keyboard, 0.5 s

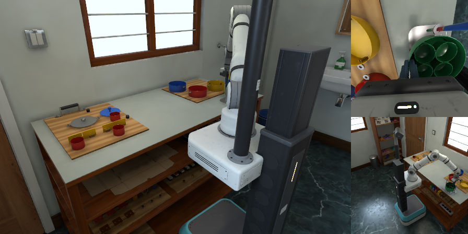R 348 462 1425, 0 100 0, 63 -1 -77, 3. Base. Camera 541, 0 43 90, 100 1 0

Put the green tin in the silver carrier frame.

> f29 x3
